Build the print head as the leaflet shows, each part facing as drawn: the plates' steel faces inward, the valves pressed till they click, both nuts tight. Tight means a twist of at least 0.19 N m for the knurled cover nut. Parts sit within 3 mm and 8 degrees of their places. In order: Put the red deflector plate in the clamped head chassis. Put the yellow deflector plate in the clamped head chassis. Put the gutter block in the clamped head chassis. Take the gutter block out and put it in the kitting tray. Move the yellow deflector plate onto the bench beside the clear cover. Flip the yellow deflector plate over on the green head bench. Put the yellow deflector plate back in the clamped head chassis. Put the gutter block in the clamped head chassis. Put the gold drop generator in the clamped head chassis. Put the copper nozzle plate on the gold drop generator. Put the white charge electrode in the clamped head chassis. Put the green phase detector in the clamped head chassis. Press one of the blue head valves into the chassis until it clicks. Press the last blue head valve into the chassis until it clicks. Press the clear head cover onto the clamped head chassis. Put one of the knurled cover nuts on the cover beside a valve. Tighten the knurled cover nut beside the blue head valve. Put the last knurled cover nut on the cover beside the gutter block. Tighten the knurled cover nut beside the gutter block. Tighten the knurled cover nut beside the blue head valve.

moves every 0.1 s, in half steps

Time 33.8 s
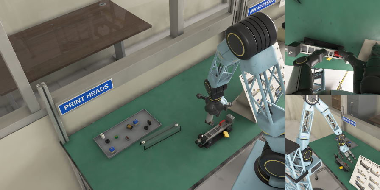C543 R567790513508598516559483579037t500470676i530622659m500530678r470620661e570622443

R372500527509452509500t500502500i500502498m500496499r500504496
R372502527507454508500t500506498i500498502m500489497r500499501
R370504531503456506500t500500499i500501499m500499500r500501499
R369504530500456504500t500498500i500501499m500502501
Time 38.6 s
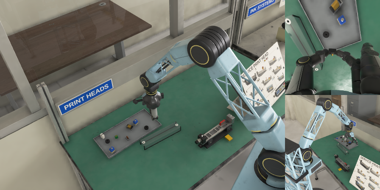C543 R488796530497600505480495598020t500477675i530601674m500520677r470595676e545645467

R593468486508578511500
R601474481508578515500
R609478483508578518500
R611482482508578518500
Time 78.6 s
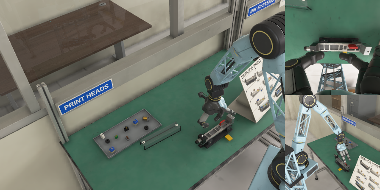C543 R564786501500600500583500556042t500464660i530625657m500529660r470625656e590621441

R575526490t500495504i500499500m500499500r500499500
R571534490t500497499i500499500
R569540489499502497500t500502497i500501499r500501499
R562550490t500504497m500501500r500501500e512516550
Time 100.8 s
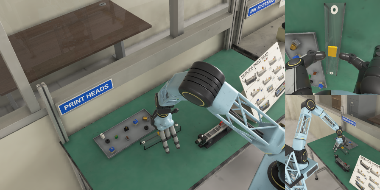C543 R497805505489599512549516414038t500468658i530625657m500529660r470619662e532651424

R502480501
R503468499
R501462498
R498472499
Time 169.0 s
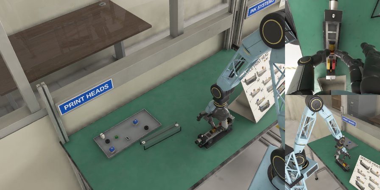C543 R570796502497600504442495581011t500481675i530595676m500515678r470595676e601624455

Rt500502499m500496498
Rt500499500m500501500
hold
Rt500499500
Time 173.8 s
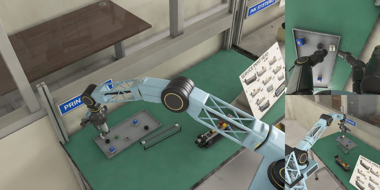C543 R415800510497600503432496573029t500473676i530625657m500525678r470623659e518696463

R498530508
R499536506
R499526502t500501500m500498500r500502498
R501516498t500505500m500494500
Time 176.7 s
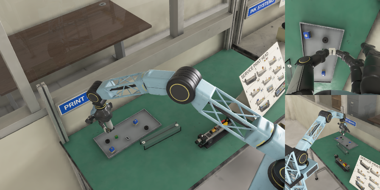C543 R425794510495600505433493574016t500479675i530595676m500518678r470602674e525681462

R588478497503502506500
R593476495505502507500
R598480495506502510500e574408492
R605486495508502511500e578410490
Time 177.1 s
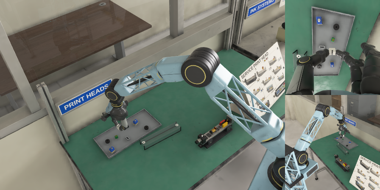C543 R444790509489599509434486574016t500479675i530595676m500518678r470602674e540659460

R618484495508502511500
R626484493508502511500
R633486494507502508500
R637488494505504503500
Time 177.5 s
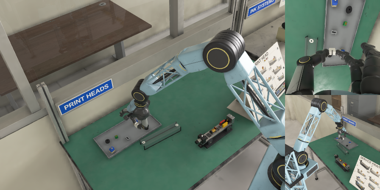C543 R470787508480597516437475574016t500479675i530595676m500518678r470602674e558641455

R637492494
R637492494500504496500
R636492496
R634494495499502493500
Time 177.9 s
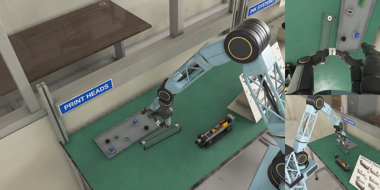C543 R499785507481596518439474575016t500479675i530595676m500518678r470602674e574630450

R636496496498504492500
R634496495495504488500
R636498496491504486500
R633500496488504484500
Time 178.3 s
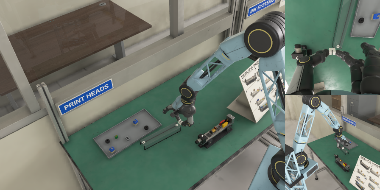C543 R529784506487598516439480577016t500479675i530595676m500518678r470602674e588624447

R635500497486502484500
R635502497485502485500
R633506496486504488500
R626512497490504490500
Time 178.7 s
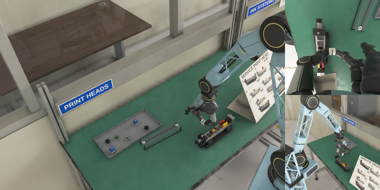C543 R558785505496600507440492579016t500479675i530595676m500518678r470602674e599621447

R598520498492504494500
R564526498
R531520501
hold
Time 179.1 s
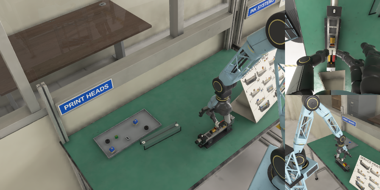C543 R573789504499600504441496580016t500479675i530595676m500518678r470602674e604621450

hold
R500498500501500498500
R500500500
hold
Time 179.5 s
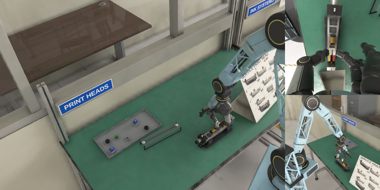C543 R573789504500600504441496580016t500479675i530595676m500518678r470602674e603621449

hold
hold
R499514502
R500528504497502501500
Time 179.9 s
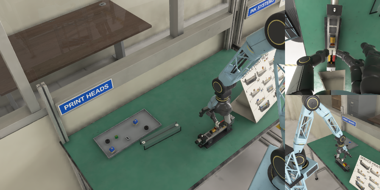C543 R573790504500600504441496580016t500479675i530595676m500518678r470602674e603621450

R501530503
R502522501
R499514497
R498510499
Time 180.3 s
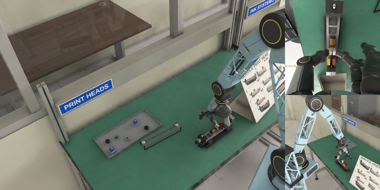C543 R573796505499600503441497581016t500479675i530595676m500518678r470602674e601624456

R499504502e506502506
R501502503
R502502501
R501502498
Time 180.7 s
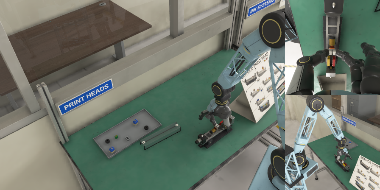C543 R573796505499600503441497581016t500479675i530595676m500518678r470602674e601625457

hold
R503500499
R504502502
hold
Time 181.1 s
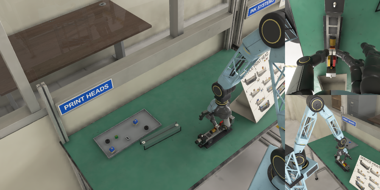C543 R574797505499600503441497581016t500479675i530595676m500518678r470602674e602625457

R499502502
hold
hold
R498502499
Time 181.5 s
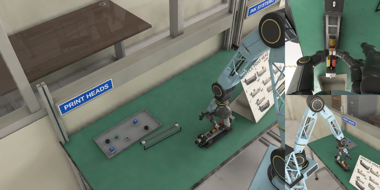C543 R573797505499600503441497581016t500479675i530595676m500518678r470602674e601625457

R498504499
R498506499
hold
hold
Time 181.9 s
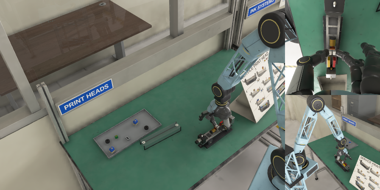C543 R573798505499600503441497581016t500479675i530595676m500518678r470602674e601625458

hold
hold
Rt500508497m500489496r500503498
Rt500501500m500499500r500501500
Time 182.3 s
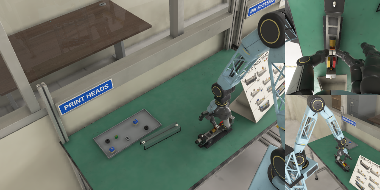C543 R573798505499600503441497581017t500478675i530595676m500518678r470601675e601625458

Rt500499500m500501500
hold
Rt500499499m500500499
Rt500499500i500502499m500501500
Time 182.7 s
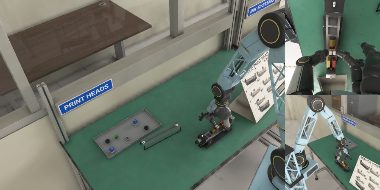C543 R573798505499600503441497581020t500476676i530595676m500520678r470602674e601625458

Rt500496500i500505498m500505500r500504498
Rt500495500
Rt500496500
Rt500499500i500508495r500506496
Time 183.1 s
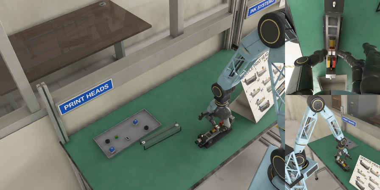C543 R573798505499600503441497581029t500472676i530600674m500524678r470604673e601625458

Rt500501500i500516490r500508495
Ri500519488r500514490
Ri500516489r500509494
Ri500510493r500507494
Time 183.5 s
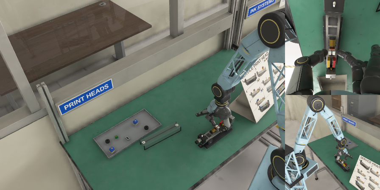C543 R573798505499600503441497581028t500473675i530620661m500525678r470617664e601625458

R497482501500496500500i500505495r500506495
R491452500502490501500r500505496
R463436501504480502500i500502498m500498499r500508493
R420442501505468503500t500503499i500503497m500494498r500504496
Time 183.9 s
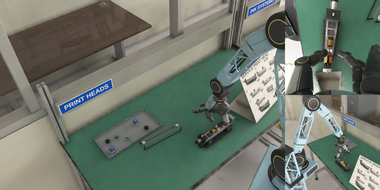C543 R568788505498600505433495574027t500473675i530620661m500524678r470621660e604622451

R387458503507460504500t500501500i500505495m500499500r500504496
R376470504511460506500t500501500i500504496m500498500r500503497
R374478503513464509500t500504499i500502498m500494498r500502498
R373486505516466513500t500500501i500505496m500502501r500505496
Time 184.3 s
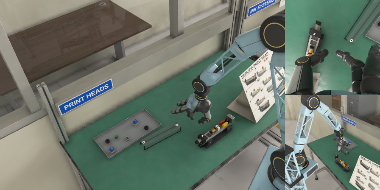C543 R544782505493599511417488554022t500475675i530619662m500520677r470620661e598621448

R373490505516466513500m500503501
R372492502512466511500i500505496
R371496504510466507500i500504496r500504496
R370498506507468504500i500502498
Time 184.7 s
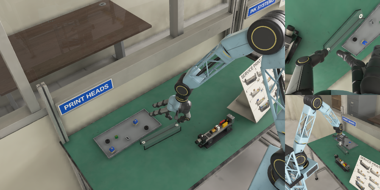C543 R513780506482597516406478527025t500474676i530623658m500523678r470622659e589625451

R370502506504468502500
R370504506504468502500r500504496
R372506506503468499500
R370508505498468495500
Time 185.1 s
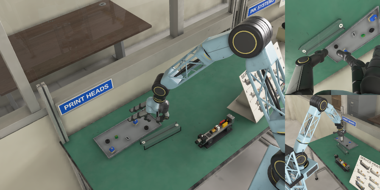C543 R489781507480597514403479507026t500474676i530624657m500523678r470622660e577633459

R372512506496468491500e434568560
R376516507493470487500e430578560
R384516506491470486500e419582545
R386522505491470486500e402584518
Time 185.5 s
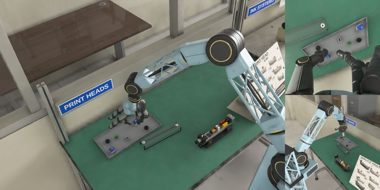C543 R460784508488599503402489482026t500474676i530624657m500523678r470622660e561649471

R389528504493468487500e390586494
R392540503496466491500e386590480
R399552503497464494500e392596474
R428560503499470497500e421582483
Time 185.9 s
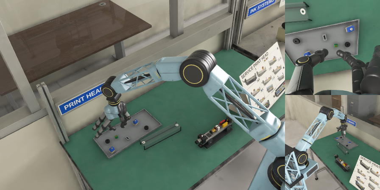C543 R438794509496600497409495458026t500474676i530624657m500523678r470622660e537670469

R463562501500480500500e458556498
R490540502
hold
hold
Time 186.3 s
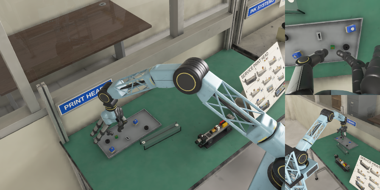C543 R435801509496600497412495453026t500474676i530624657m500523678r470622660e531678469

hold
hold
hold
hold
R501518498
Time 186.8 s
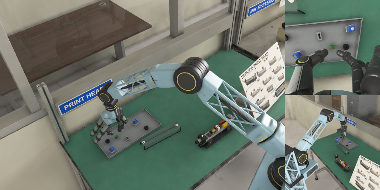C543 R435801509496600497412495453026t500474676i530624657m500523678r470622660e531677469

R500536496502502501500
R498540495
R497526496t500502500m500499500r500503497
R500516500t500506500m500495500
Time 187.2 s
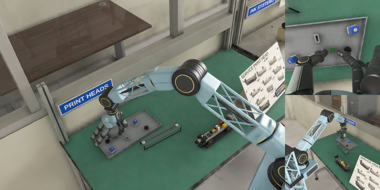C543 R435808508495600498411495454025t500475676i530624657m500523678r470622660e530680469

R500510500
R500504500t500506500m500495500
Rt500506500m500495500
Rt500503500m500495500
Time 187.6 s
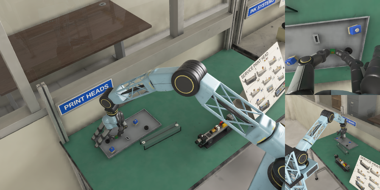C543 R435809508495600498411495454015t500481676i530624657m500518678r470621660e529681469

Rt500504498i500499501m500493497r500503498
Rt500509496i500493505m500486494r500499501
Rt500513494i500493506m500480491r500494505
Ri500492506r500492506
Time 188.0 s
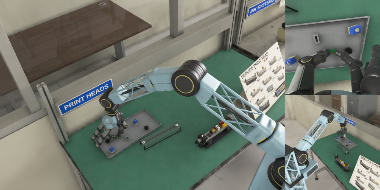C543 R435809508495600498411495454012t500482676i530619661m500517678r470620661e529681469

Rt500514495i500492506m500480492r500491507
Rt500513495i500492506r500492505
Ri500492505r500492505
R500494500i500492505m500480491r500492505
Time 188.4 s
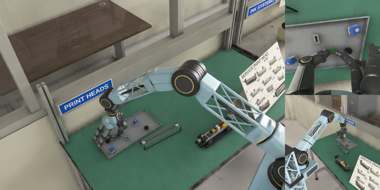C543 R435809508495600498411495454011t500482676i530610668m500517678r470609669e529681469

R500484500i500492505r500492505
R500470500i500492505r500492504
R503464499i500492504
R503474499
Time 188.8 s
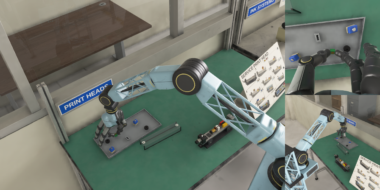C543 R435804508495600498411495454011t500482676i530600674m500517678r470599674e531678468

R500490500i500496502r500496502
Ri500497501r500496502
hold
R504496500500502500500
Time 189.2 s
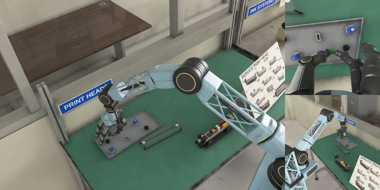C543 R435803508495600498411495454011t500482676i530595676m500517678r470596676e531678468

R530478500500514500500
R559462500501528503500
R587460499502534508500
R605472499504534509500
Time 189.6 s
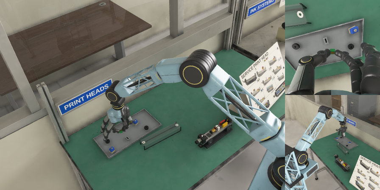C543 R446797508492600500405493469011t500482676i530595676m500517678r470595676e539665465

R615480498505532512500
R620482496506532514500
R628484498506532514500
R631486497506532514500
